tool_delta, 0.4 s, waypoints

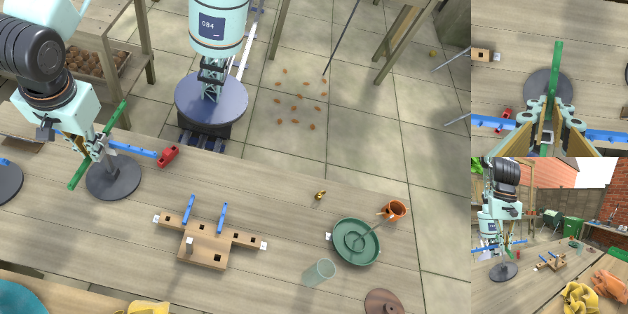R -293 665 426, -1 99 11, -98 -3 21, 11. Base. Camera 1679, 10 83 55, 99 -12 0

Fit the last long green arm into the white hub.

R500500500500500500519 B500500500
